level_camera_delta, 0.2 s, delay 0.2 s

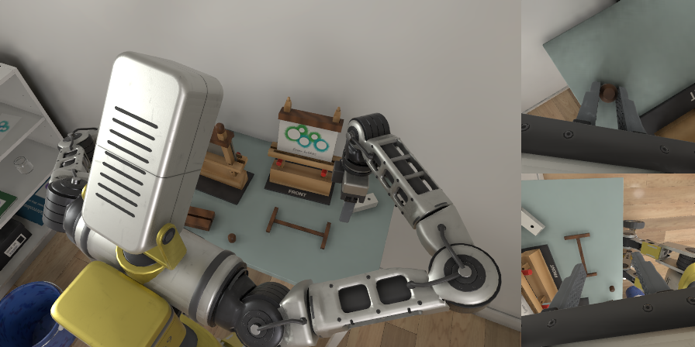R 182 705 433, -4 99 -15, -21 -15 -97, 64. L -231 988 885, 38 91 18, 41 0 -91, 23. Base. Camera 1006, -1 80 59, 100 1 0

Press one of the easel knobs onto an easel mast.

L502466501500500500477
